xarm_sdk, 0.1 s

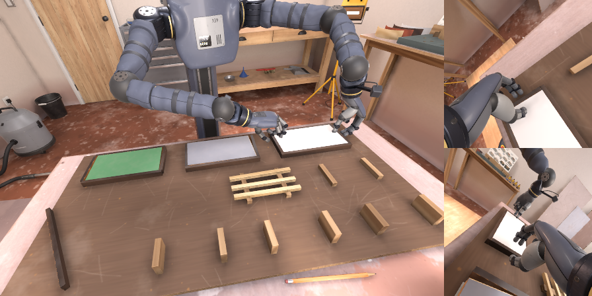R 542 66 59, 9 39 -91, 21 89 40, 30, tips 14 24 124, 24 69 125, 6 69 125, -10 40 66, -21 39 60. L 598 315 40, -9 -39 -92, -20 -89 40, 29, tips 15 -24 124, 24 -68 125, 6 -68 125, -10 -40 66, -22 -39 60. Base. Camera 1025 -285 482, -74 24 -63, 36 93 -6
right.set_servo_cartesian([541.8, 65.7, 59.0, 156.1, -0.1, 166.8])
right.set_gripper_position(269)
right.move_thumb(14.5, 24.0, 124.0)
right.move_index(23.7, 69.4, 125.0)
right.move_middle(5.9, 69.5, 124.9)
right.move_ring(-9.9, 40.0, 66.3)
right.move_little(-21.0, 39.3, 59.6)
left.set_servo_cartesian([598.5, 315.4, 40.1, 156.5, -0.1, -12.8])
left.set_gripper_position(260)
left.move_thumb(14.8, -23.7, 124.3)
left.move_index(23.9, -67.6, 125.4)
left.move_middle(5.8, -68.3, 125.4)
left.move_ring(-9.6, -40.4, 65.8)
left.move_little(-21.5, -38.8, 60.0)
base.move(0.0, 0.0, 0.0)

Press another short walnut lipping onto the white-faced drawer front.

right.set_servo_cartesian([541.5, 63.5, 54.7, 159.3, 0.2, 166.8])
right.set_gripper_position(268)
right.move_thumb(14.6, 24.0, 124.0)
right.move_index(23.6, 69.6, 125.0)
right.move_ring(-9.9, 40.0, 66.4)
right.move_little(-21.6, 39.4, 59.7)
left.set_servo_cartesian([600.3, 321.8, 40.8, 159.7, 0.1, -12.8])
left.set_gripper_position(272)
left.move_thumb(14.6, -23.6, 124.3)
left.move_index(23.9, -69.8, 125.6)
left.move_middle(5.5, -69.2, 125.3)
left.move_ring(-9.6, -40.3, 65.8)
left.move_little(-21.4, -38.6, 59.4)
